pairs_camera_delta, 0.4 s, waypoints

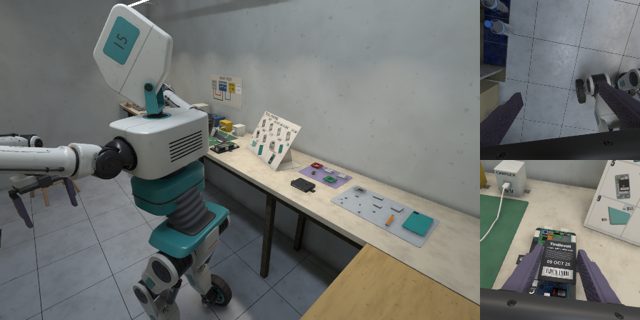R -125 -152 1644, 60 30 74, 66 33 -67, 57. L -664 187 819, -2 91 42, 50 -35 79, 128. Base. Camera 1446, 2 -91 -42

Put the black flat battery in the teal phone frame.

R: position x=+5 y=+17 z=+30 grip=-3 | L: position x=+0 y=+0 z=+0 | base forward=+0 left=+0 turn_left=+0.0
